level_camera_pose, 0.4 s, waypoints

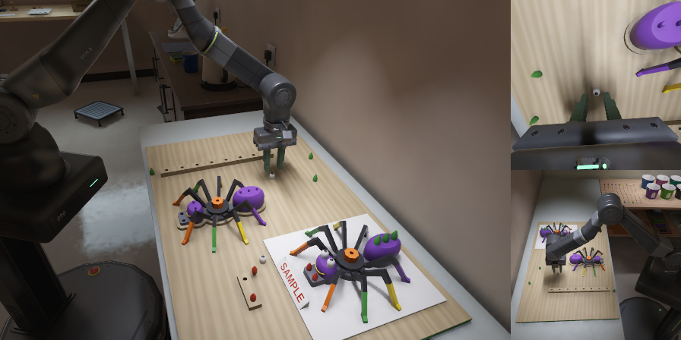R 65 542 795, 0 100 0, -94 0 -33, 29. Base. Camera 1399, 1 57 82, 100 -2 0
R516635449500600500406500467029 B500500500

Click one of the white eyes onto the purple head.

R516643449500600500406500467029
